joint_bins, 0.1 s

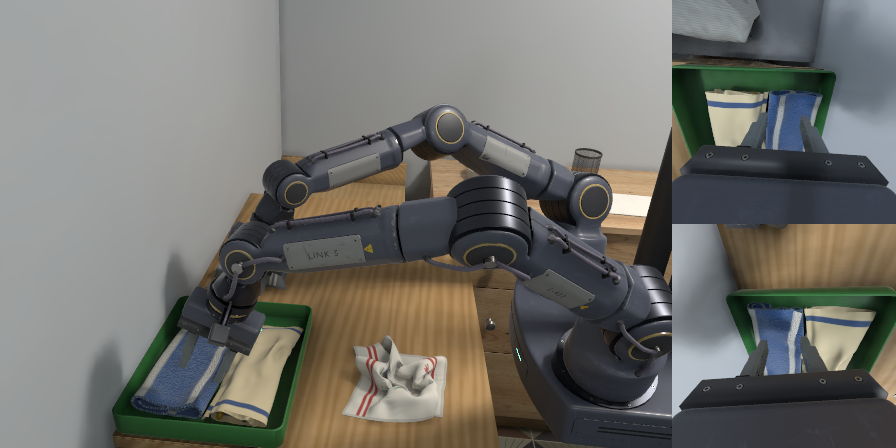R joints -22 70 12 40 -32 56 -56, 694 96 91, 37 21 -91, -93 1 -37, 46. L joints 12 49 14 59 -34 52 -83, 695 293 90, 37 -1 -93, 93 -1 37, 46. Torso joints 485. Base. Camera 418 987 706, 10 -88 -46, -99 -13 2

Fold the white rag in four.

127 125 127 134 127 127 131 88 128 126 127 132 128 128 129 89 128 128 128 128
